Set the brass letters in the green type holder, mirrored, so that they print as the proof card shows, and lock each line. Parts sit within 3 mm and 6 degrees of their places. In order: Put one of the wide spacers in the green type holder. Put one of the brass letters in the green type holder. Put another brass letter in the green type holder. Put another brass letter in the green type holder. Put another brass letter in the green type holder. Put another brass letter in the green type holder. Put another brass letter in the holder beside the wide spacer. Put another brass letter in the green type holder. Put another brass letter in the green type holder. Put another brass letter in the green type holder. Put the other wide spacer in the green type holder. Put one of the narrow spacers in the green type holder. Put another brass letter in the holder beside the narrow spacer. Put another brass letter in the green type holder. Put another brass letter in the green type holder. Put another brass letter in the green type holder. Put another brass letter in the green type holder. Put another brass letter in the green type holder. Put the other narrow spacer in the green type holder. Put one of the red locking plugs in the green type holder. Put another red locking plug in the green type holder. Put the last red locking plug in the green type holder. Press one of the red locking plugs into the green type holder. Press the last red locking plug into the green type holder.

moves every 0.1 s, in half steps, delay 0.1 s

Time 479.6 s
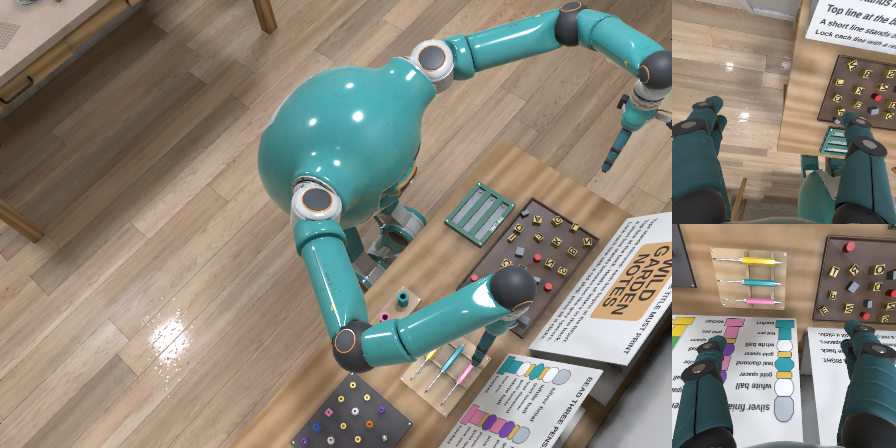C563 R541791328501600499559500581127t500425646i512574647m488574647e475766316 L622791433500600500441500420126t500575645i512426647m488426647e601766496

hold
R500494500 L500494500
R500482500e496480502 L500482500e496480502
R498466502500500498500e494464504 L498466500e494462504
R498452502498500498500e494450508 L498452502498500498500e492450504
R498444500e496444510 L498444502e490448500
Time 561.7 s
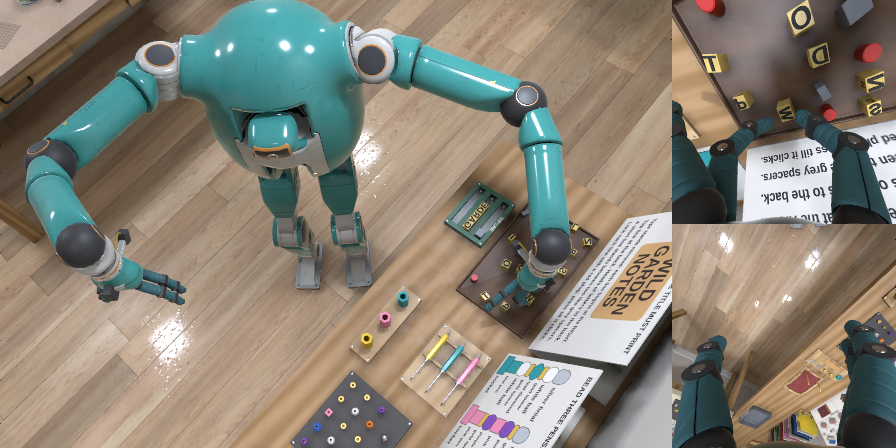C563 R372758342500600499600500500127t500425646i512574647m488574647e332726400 L568830360497600496588505547065t500521645i512396628m488481647e564755435

L502520504500498500500
L500522502
L500516500
L500510500
hold
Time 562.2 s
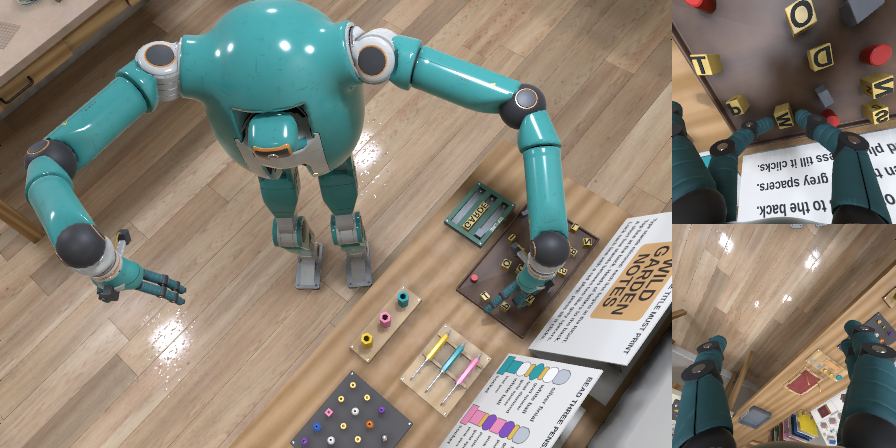C563 R372758342500600499600500500127t500425646i512574647m488574647e332726400 L568835361497600496588505548065t500521645i512397628m488481647e563757435

hold
hold
Lt500495500m500503501
hold
Lm500504501
Lm500505500
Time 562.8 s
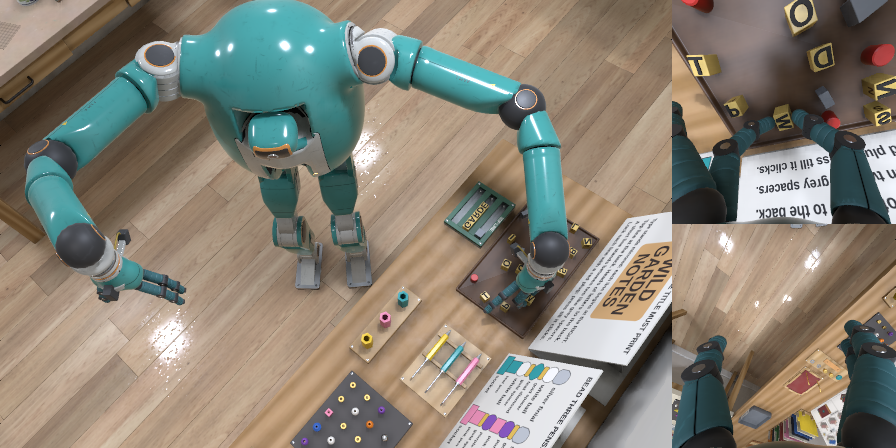C563 R372758342500600499600500500127t500425646i512574647m488574647e332726400 L568835361497600496588505548059t500516645i512397628m488484648e563757435

Lm500506499
Lm500507498
Lt500498500m500507498
Lt500497500m500508497
Lt500495499m500508497
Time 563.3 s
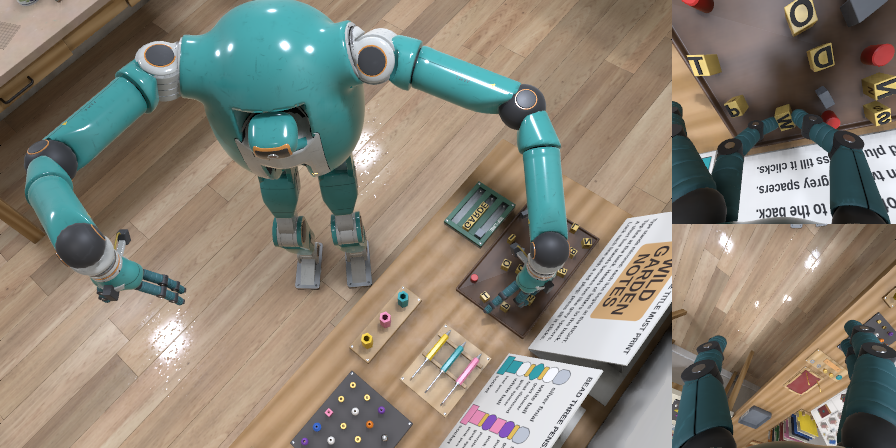C563 R372758342500600499600500500127t500425646i512574647m488574647e332726400 L568835361497600496588505548058t500517646i512397628m488487647e563757435

Lt500494498
Lt500493497m500508497
Lt500493497
L500498500
L500488500
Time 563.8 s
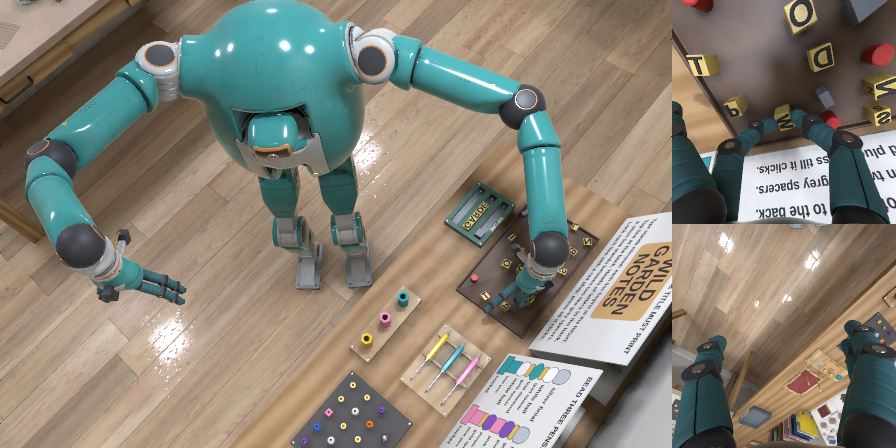C563 R372758342500600499600500500127t500425646i512574647m488574647e332726400 L568835361497600496588505548057t500515645i512396628m488487647e563757435

L500476500
L498468500
L498466504500504500500
L494474520500518500500
L487486538498538502500
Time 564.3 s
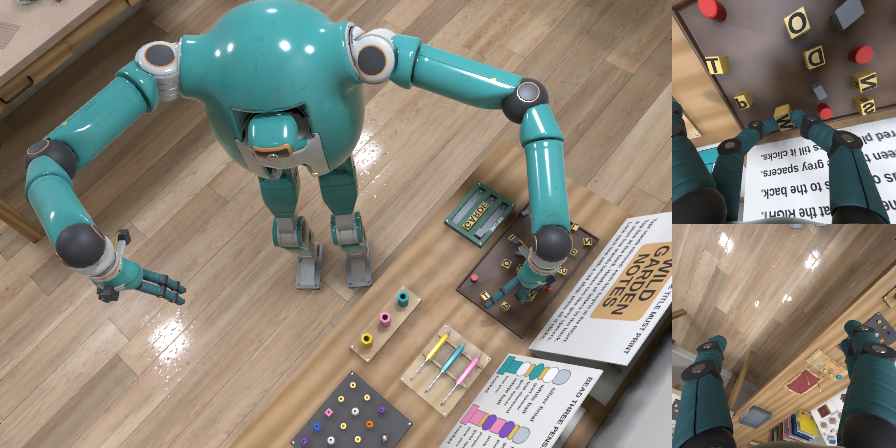C563 R372758342500600499600500500127t500425646i512574647m488574647e332726400 L567827363497600496590505542056t500515645i512396628m488487648e565752438

L481490564496564506500
L475488584496584508500
L471490592498592508500
L469494592498594508500
L469498592500596508500
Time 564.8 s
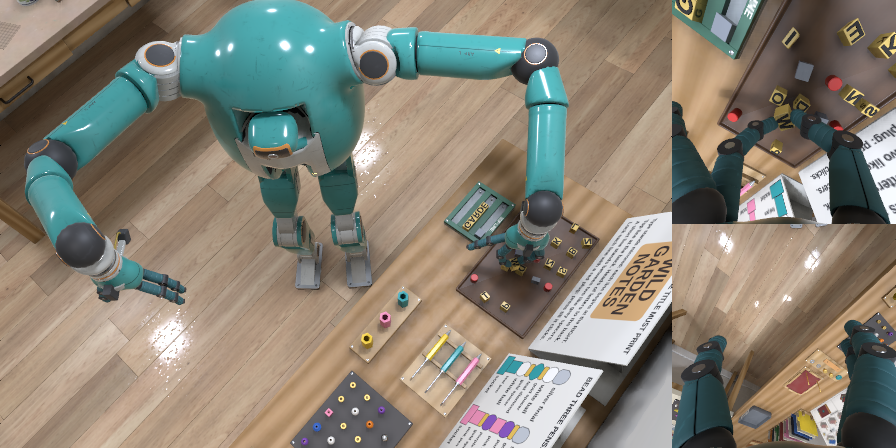C563 R372758342500600499600500500127t500425646i512574647m488574647e332726400 L561825382490599498597510477056t500515645i512396628m488487648e569742451

L471504590502594508500
L473508584502588508500
L477508572502576508500
L483506554504556506500
L489506534502536504500
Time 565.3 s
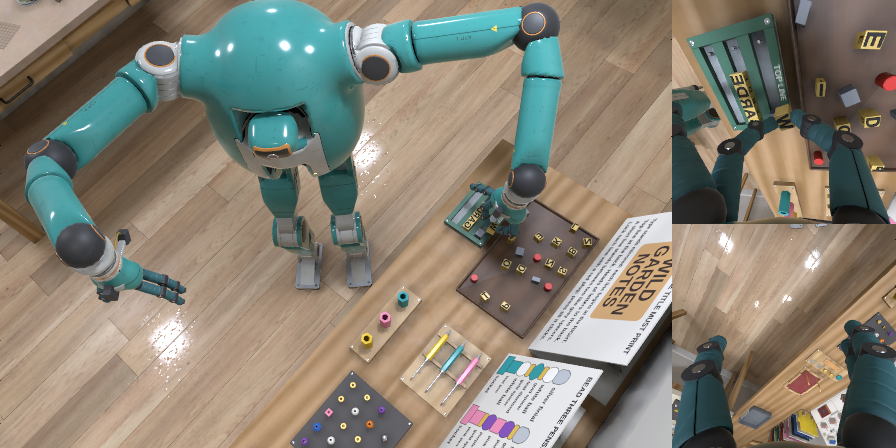C563 R372758342500600499600500500127t500425646i512574647m488574647e332726400 L553827406486599510547515413056t500515645i512397628m488487648e568728461

L492514514502518502500
L496524502
L500520498
L502508498
L500502500
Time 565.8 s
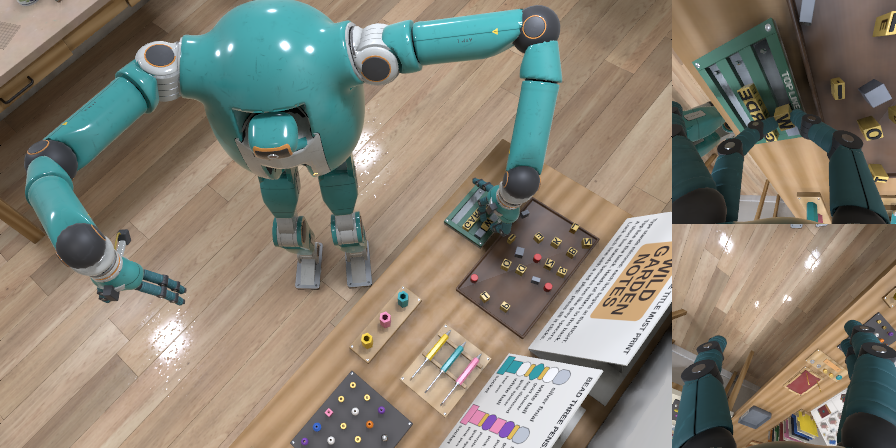C563 R372758342500600499600500500127t500425646i512574647m488574647e332726400 L553831407486598512540517410056t500515645i512396628m488487648e569730461

hold
hold
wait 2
L498500500498502500500
L496502498
L496506498500502500500
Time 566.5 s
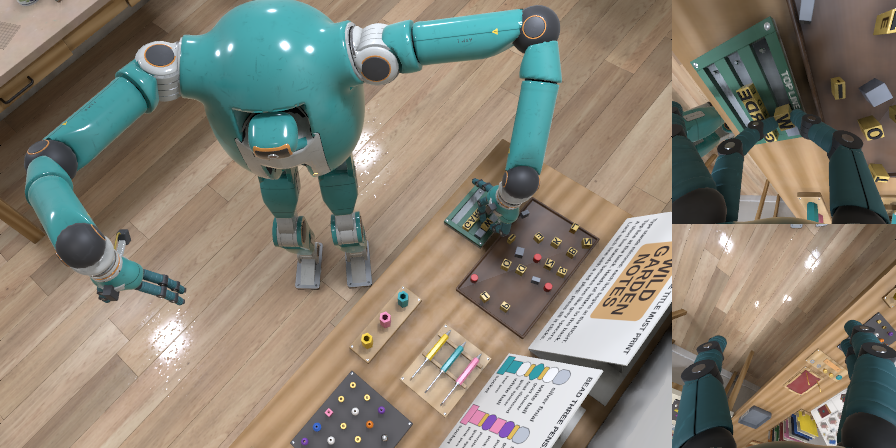C563 R372758342500600499600500500127t500425646i512574647m488574647e332726400 L552831407486598511539516409056t500515645i512396628m488487648e569730461

L498508498
hold
L502502498
L500502496
L496504494
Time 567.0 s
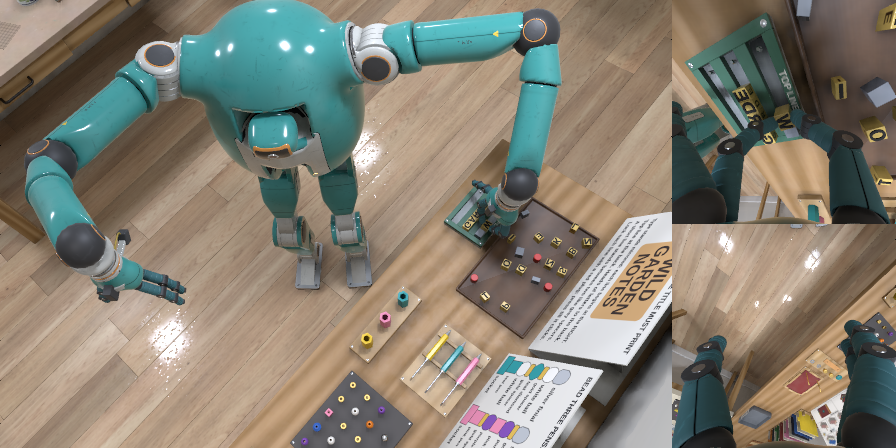C563 R372758342500600499600500500127t500425646i512574647m488574647e332726400 L552832407486598512539516409056t500515645i512397628m488487648e569732460

L494504496498500498500
L494502498492500492500
L496502500492500492500
L498500500496500496500
hold
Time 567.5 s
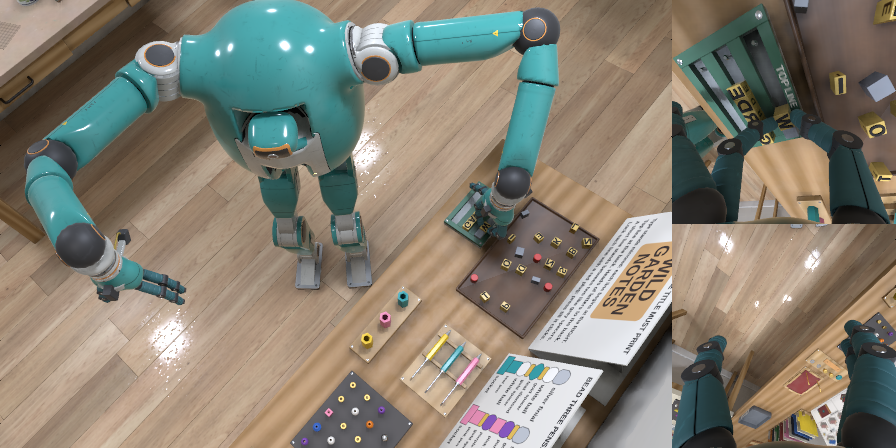C563 R372758342500600499600500500127t500425646i512574647m488574647e332726400 L551833406491599507539510409056t500515645i512397628m488487648e569731461

hold
Lt500506500m500496500
Lt500505499
L500500500
Lt500503500m500496500
Lt500501501
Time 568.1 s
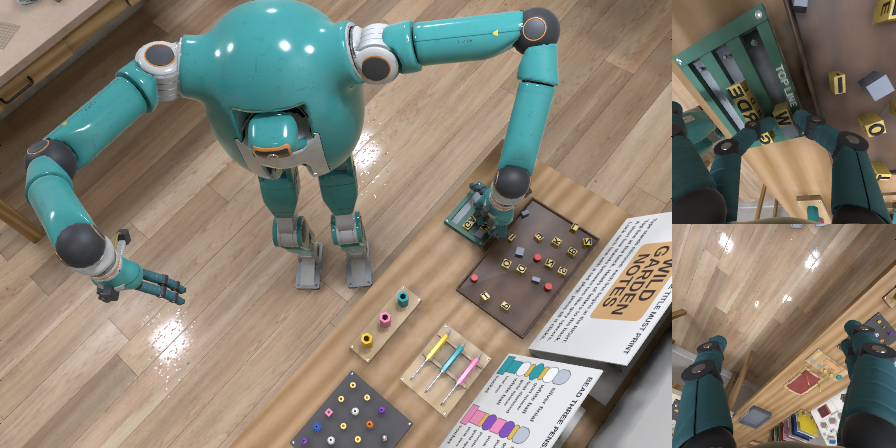C563 R372758342500600499600500500127t500425646i512574647m488574647e332726400 L551833406491599507539510409063t500520644i512397628m488483648e569731461

Lm500498499
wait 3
L500494500
L500486500
L500480500
L502480498500496500500
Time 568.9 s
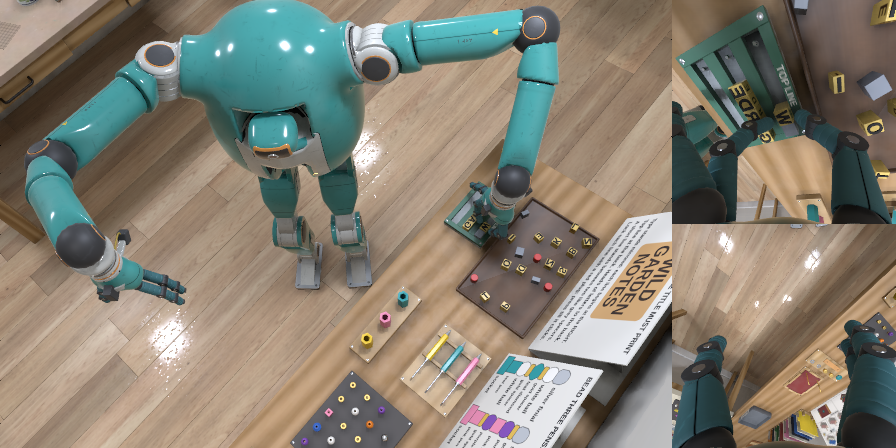C563 R372758342500600499600500500127t500425646i512574647m488574647e332726400 L551831406491599507539510409065t500521645i512396628m488481647e569729461

L508486496500480500500
L516494494500460498500
L524498490500432496500
L530498486498410494500
L534500485500400494500
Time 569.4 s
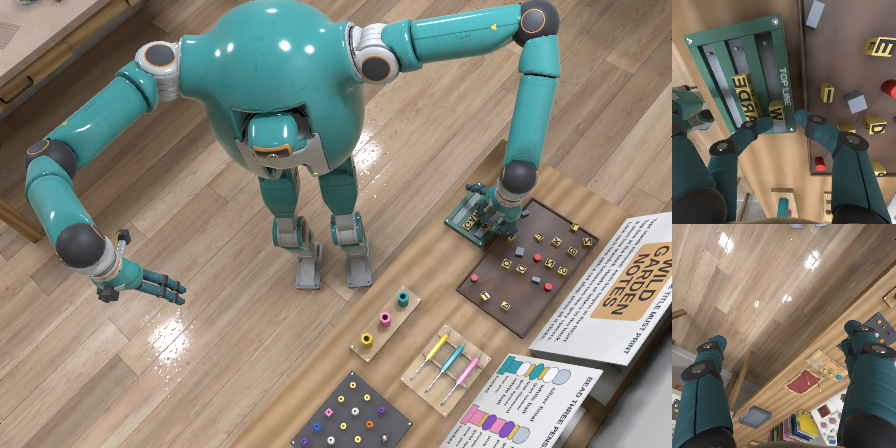C563 R372758342500600499600500500127t500425646i512574647m488574647e332726400 L555829404490599503572509431065t500521645i512397628m488481647e568726462

L532502485500400494500
L530504484500406496500
L528506486502418496500
L520504490502440496500
L512502494502462498500
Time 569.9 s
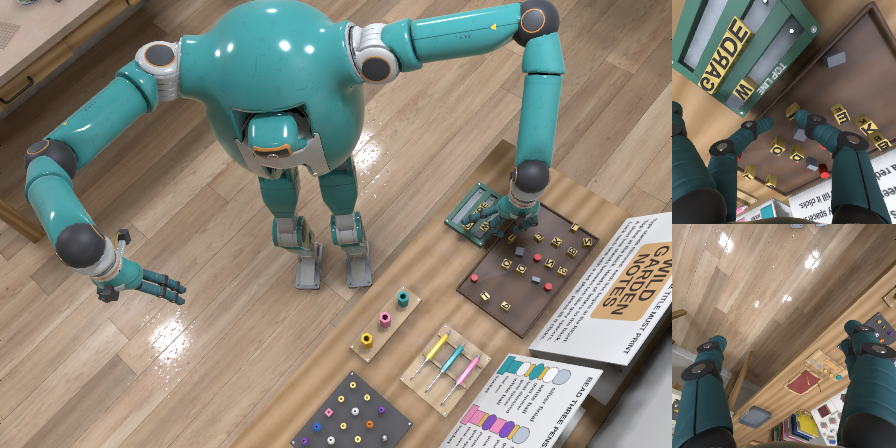C563 R372758342500600499600500500127t500425646i512574647m488574647e332726400 L563830400495600498599505509065t500521645i512397628m488481647e568728462

L506504498500482500500
hold
hold
L498502500
hold
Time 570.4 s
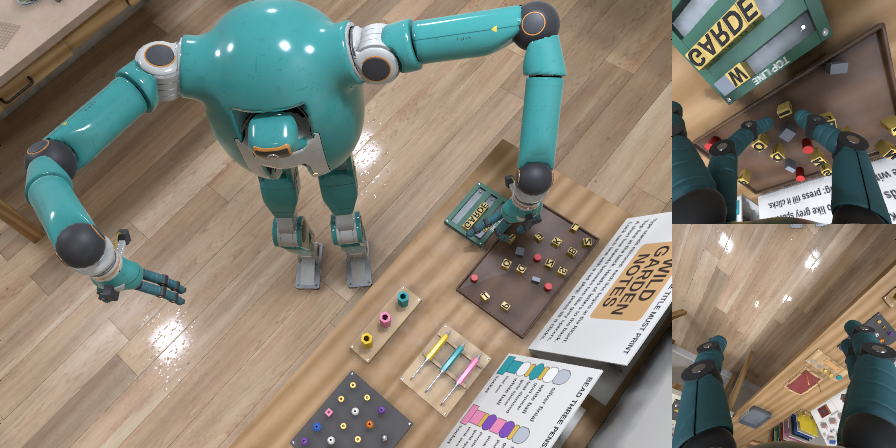C563 R372758342500600499600500500127t500425646i512574647m488574647e332726400 L564830399496600497598505521065t500521645i512397628m488481647e569728462

L500500500
hold
hold
L500510502500498500500
L500520502
L500520502500498500500
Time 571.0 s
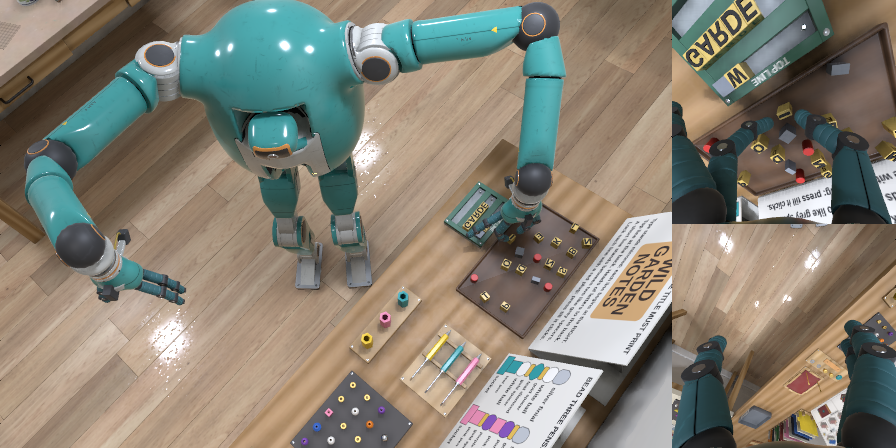C563 R372758342500600499600500500127t500425646i512574647m488574647e332726400 L564832400496600497598505521065t500521645i512397628m488481647e569729462

L500516500
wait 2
L500500500
hold
Lt500495500m500503501
hold
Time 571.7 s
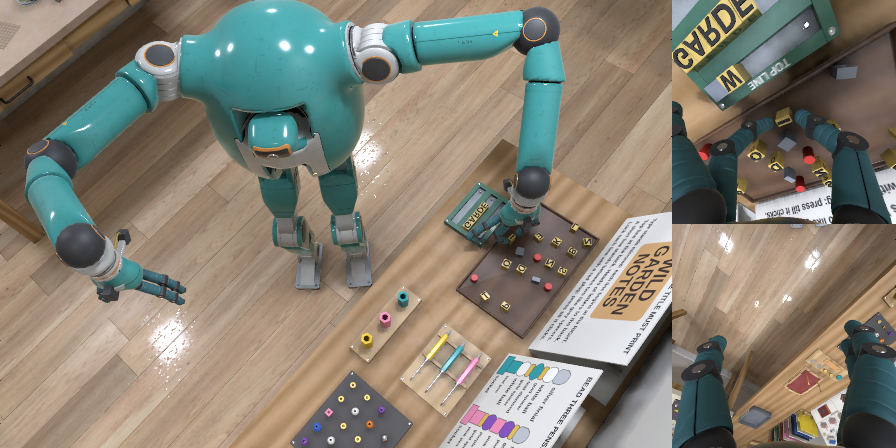C563 R372758342500600499600500500127t500425646i512574647m488574647e332726400 L564835400496600497597505522065t500521645i512397628m488481647e569732461

Lm500504500
Lm500505499
Lm500505499
Lm500505499
Lt500498499m500505499
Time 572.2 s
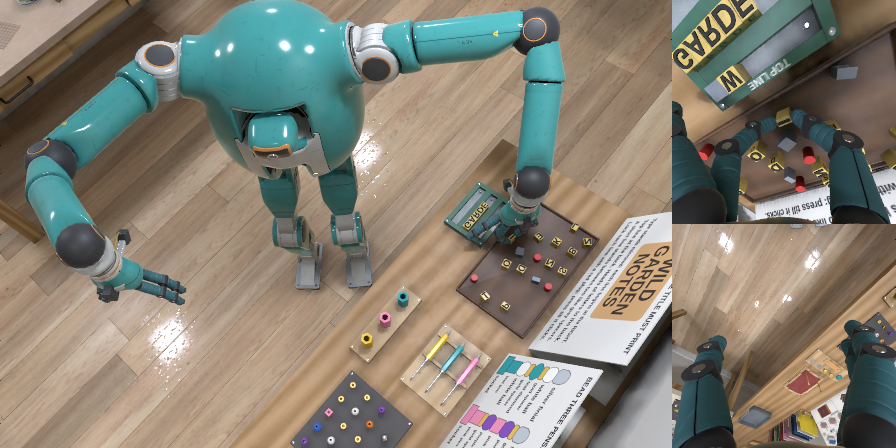C563 R372758342500600499600500500127t500425646i512574647m488574647e332726400 L564835400496600497597505522058t500517646i512396628m488485647e569732461

Lt500497499
Lt500496499m500505499
Lt500495499
Lt500494498m500506498
hold
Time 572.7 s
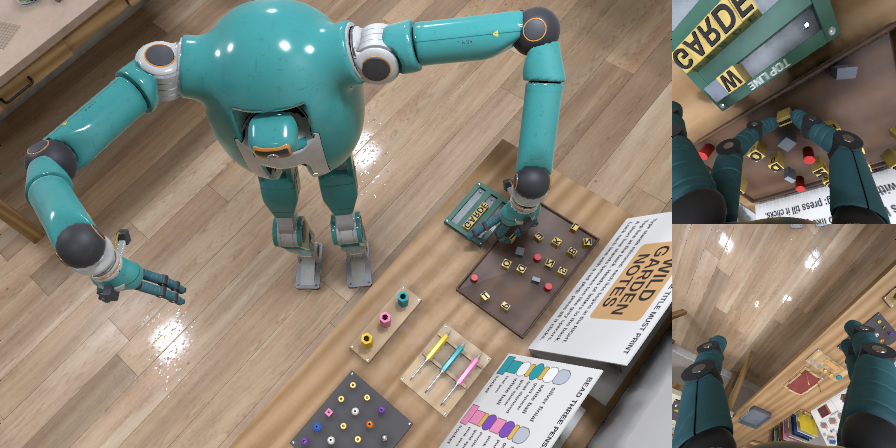C563 R372758342500600499600500500127t500425646i512574647m488574647e332726400 L564835400496600497597505522057t500516646i512397628m488486648e569731461

hold
L500488500
L500476500
L500468500
L498466502500502500500
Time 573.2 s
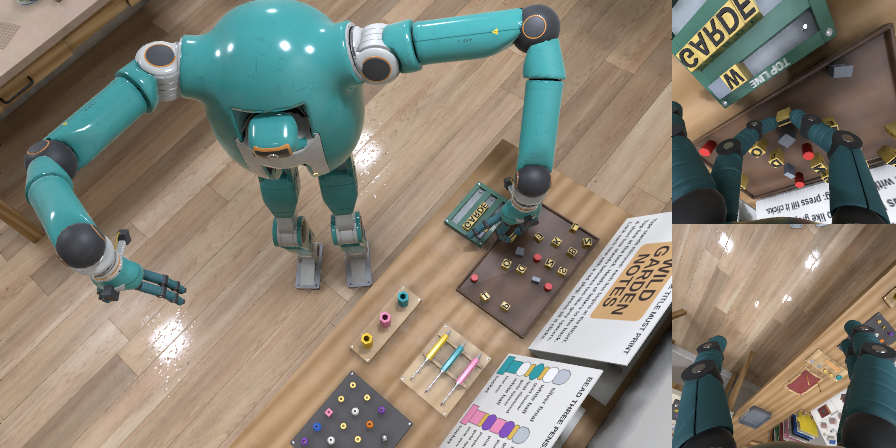C563 R372758342500600499600500500127t500425646i512574647m488574647e332726400 L564831400496600497597505522057t500515645i512397628m488486648e568728462

L496476504500516502500
L492490508498534504500
L488496514498558506500
L484496518496576508500
L484496520496584510500
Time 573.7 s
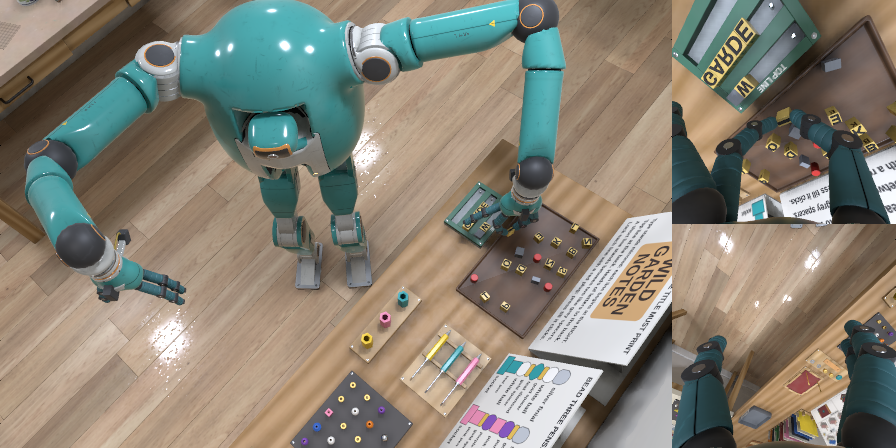C563 R372758342500600499600500500127t500425646i512574647m488574647e332726400 L562827402491600498599508489057t500515645i512396628m488486648e567723463

L482498520498586510500
L482500520500586510500
L482500518502586510500
L484502516504580508500
L486504514504570506500
